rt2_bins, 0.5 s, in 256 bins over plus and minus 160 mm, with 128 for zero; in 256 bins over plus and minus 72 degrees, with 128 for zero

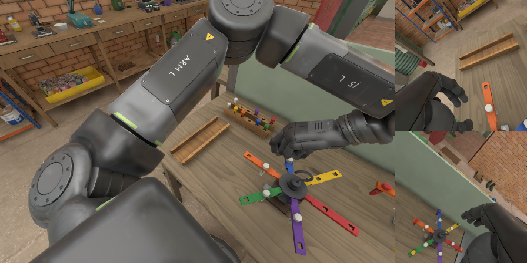R 416 -287 510, 0 0 -100, 100 0 0, 96, tips 15 -12 123, 21 106 124, 4 106 125, -13 107 122, -28 104 102. L 390 55 230, -1 0 -100, 33 -94 0, 27, tips 15 -26 125, 24 -68 125, 6 -68 125, -10 -40 66, -22 -39 59. Base. Head 45 48. Camera 59 54 589, 45 47 -75, 71 -71 -2

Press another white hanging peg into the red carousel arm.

0 128 128 128 128 128 128 0 128 128 128 128 128 128 128 128 128 128 128 128 128 128 128 179 205 111 127 128 80 184 128 128 128 128 128 128 128 128 128 128 128 128 128 128 128 128 128 128 128 128
